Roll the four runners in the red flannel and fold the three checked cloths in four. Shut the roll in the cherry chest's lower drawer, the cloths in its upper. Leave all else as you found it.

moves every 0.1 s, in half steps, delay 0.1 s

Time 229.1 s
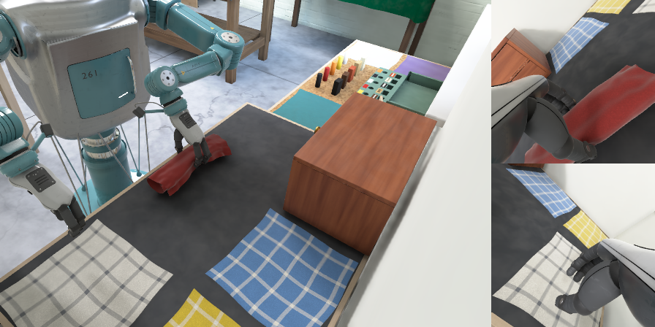C542 R418646362500600500582500443035t515522625i521572625m504572625e335630391 L473660432501600500418501558051t514496624i522431626m504430625e494613508

L521498571e528498565
L526498571e527496569
L529500568e523496572
L529500568e519494572
L529498568e516492576
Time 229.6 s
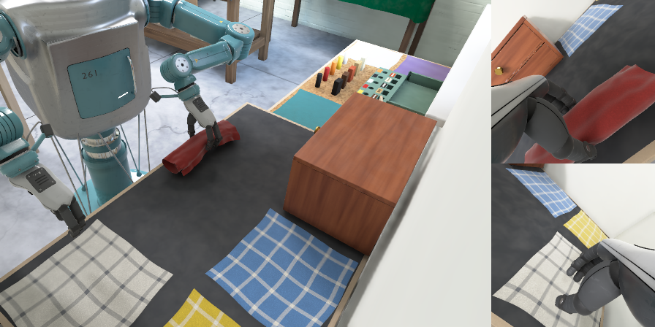C542 R418646362500600500582500443035t515522625i521572625m504572625e335630391 L480659451500600500418500558051t514496624i522431626m504430625e501612526

L529500568e512490579
L532500566e507488581
L531500568e502486584
L531498568e498484584
L529500568
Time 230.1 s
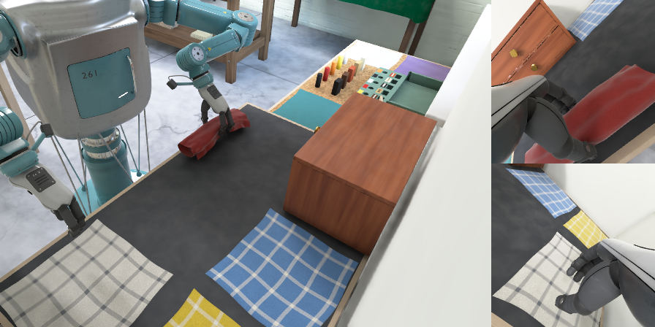C542 R418646362500600500582500443035t515522625i521572625m504572625e335630391 L488659469500600500418500558051t514496624i522431626m504430625e504610547

L530500566
L530500564
L530500559
L526504547
L523510531
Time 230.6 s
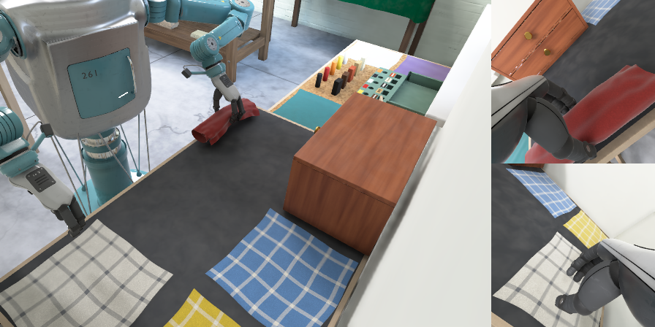C542 R418646362500600500582500443035t515522625i521572625m504572625e335630391 L496660486500600500418500558051t514496624i522431626m504430625e500605570

L521512518
L519514511
L518514502
L517512495
L515510493
